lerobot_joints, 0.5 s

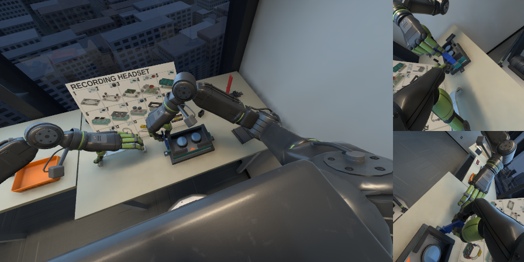R joints 45 23 -49 110 70 -84 -26, 383 5 153, 1 0 -100, -2 100 0, 2, tips 15 37 124, 24 54 125, 6 54 125, -10 43 57, -22 41 52. L joints 58 61 -73 112 99 -58 -50, 382 177 112, 1 0 -100, -1 100 -1, 96, tips 15 35 107, 21 -129 108, 4 -130 109, -12 -130 105, -30 -122 87. Torso joints 447. Base. Head -20 58. Camera 87 -22 622, 50 -18 -85, -34 -94 0
{"right_j1.pos": 45.0, "right_j2.pos": 22.8, "right_j3.pos": -49.0, "right_j4.pos": 109.8, "right_j5.pos": 70.2, "right_j6.pos": -84.1, "right_j7.pos": -25.7, "right_grip.pos": 2, "right_thumb_x.pos": 14.8, "right_thumb_y.pos": 36.8, "right_thumb_z.pos": 124.5, "right_index_x.pos": 23.9, "right_index_y.pos": 53.9, "right_index_z.pos": 125.4, "right_middle_x.pos": 6.3, "right_middle_y.pos": 53.8, "right_middle_z.pos": 125.2, "right_ring_x.pos": -10.3, "right_ring_y.pos": 42.5, "right_ring_z.pos": 57.2, "right_little_x.pos": -21.7, "right_little_y.pos": 41.1, "right_little_z.pos": 52.4, "left_j1.pos": 58.1, "left_j2.pos": 61.3, "left_j3.pos": -73.4, "left_j4.pos": 111.5, "left_j5.pos": 99.2, "left_j6.pos": -57.5, "left_j7.pos": -50.2, "left_grip.pos": 100, "left_thumb_x.pos": 15.1, "left_thumb_y.pos": 35.4, "left_thumb_z.pos": 107.2, "left_index_x.pos": 21.2, "left_index_y.pos": -128.9, "left_index_z.pos": 107.7, "left_middle_x.pos": 4.2, "left_middle_y.pos": -129.6, "left_middle_z.pos": 108.6, "left_ring_x.pos": -12.2, "left_ring_y.pos": -130.1, "left_ring_z.pos": 105.1, "left_little_x.pos": -29.9, "left_little_y.pos": -122.3, "left_little_z.pos": 86.8, "t1.pos": 447.3, "forward.pos": 0.0, "left.pos": 0.0, "turn_left.pos": 0.0, "pan.pos": -19.9, "tilt.pos": 57.9}

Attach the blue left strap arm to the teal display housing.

{"right_j1.pos": 43.8, "right_j2.pos": 23.2, "right_j3.pos": -49.4, "right_j4.pos": 109.1, "right_j5.pos": 69.7, "right_j6.pos": -83.0, "right_j7.pos": -27.0, "right_grip.pos": 0, "right_thumb_x.pos": 17.7, "right_thumb_y.pos": 63.1, "right_thumb_z.pos": 112.3, "right_index_x.pos": 20.7, "right_index_y.pos": 40.6, "right_index_z.pos": 119.2, "right_middle_x.pos": 5.5, "right_middle_y.pos": 41.6, "right_middle_z.pos": 119.0, "right_ring_x.pos": -10.2, "right_ring_y.pos": 43.4, "right_ring_z.pos": 56.1, "right_little_x.pos": -21.7, "right_little_y.pos": 42.1, "right_little_z.pos": 51.4, "left_j1.pos": 58.2, "left_j2.pos": 61.1, "left_j3.pos": -73.3, "left_j4.pos": 111.3, "left_j5.pos": 99.3, "left_j6.pos": -57.6, "left_j7.pos": -50.3, "left_grip.pos": 100, "left_thumb_x.pos": 15.0, "left_thumb_y.pos": 35.9, "left_thumb_z.pos": 106.4, "left_index_x.pos": 21.2, "left_index_y.pos": -128.9, "left_index_z.pos": 107.8, "left_middle_x.pos": 4.0, "left_middle_y.pos": -129.5, "left_middle_z.pos": 109.0, "left_ring_x.pos": -12.2, "left_ring_y.pos": -129.5, "left_ring_z.pos": 105.6, "left_little_x.pos": -30.6, "left_little_y.pos": -124.1, "left_little_z.pos": 84.6, "t1.pos": 447.1, "forward.pos": 0.0, "left.pos": 0.0, "turn_left.pos": 0.0, "pan.pos": -19.8, "tilt.pos": 57.9}
